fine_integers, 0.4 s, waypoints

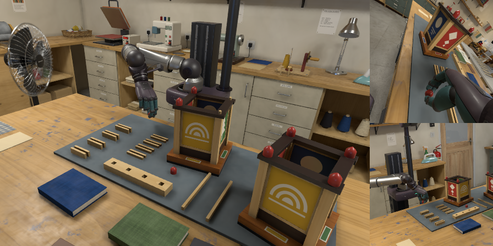R 420 14 62, 0 1 -100, 50 87 1, 12, tips 16 32 124, 23 60 125, 6 59 126, -10 42 58, -22 41 52. Base. Camera 1188 608 493, -79 -44 -44, -50 86 5
42000,1383,6233,-8042,-30358,-95,1229,1562,3229,12438,2334,5978,12546,618,5937,12568,-996,4168,5766,-2164,4146,5243,0,0,0

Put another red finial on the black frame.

42471,9678,16058,-7986,-30348,-145,6,1563,4035,12240,2273,5676,12464,602,5518,12404,-996,4255,5732,-2063,3996,5367,-71,65,-1
